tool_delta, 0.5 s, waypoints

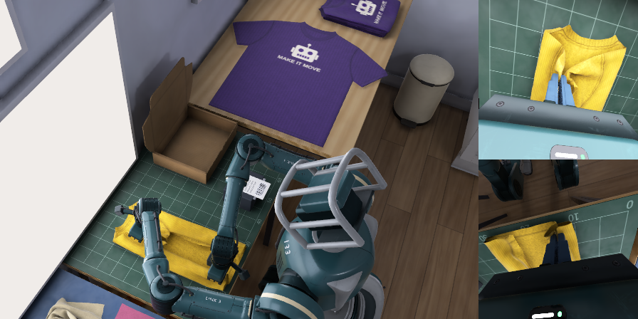R 32 1546 706, 0 100 1, -41 1 -91, 3. L -239 1530 842, -22 97 10, 41 0 91, 4. Base. Camera 1579, 5 79 61, 100 -6 0

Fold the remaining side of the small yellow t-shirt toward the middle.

R500496507500500500499 L496507514500501500498 B500500500
